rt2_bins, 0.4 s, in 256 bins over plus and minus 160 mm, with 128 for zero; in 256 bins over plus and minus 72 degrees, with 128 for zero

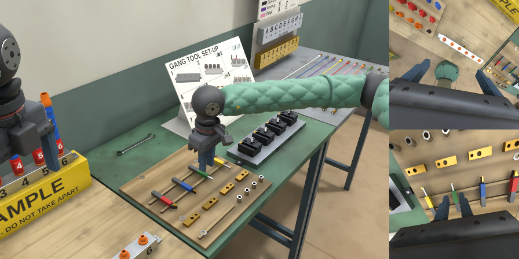R 636 -487 929, 0 0 -100, 30 95 0, 24. L 743 5 1208, 0 0 -100, 0 -100 0, 110. Camera 350 268 1559, 33 -78 -53, -92 -40 0

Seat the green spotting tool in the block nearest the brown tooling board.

0 128 128 117 128 128 128 199 128 128 128 128 128 128 0
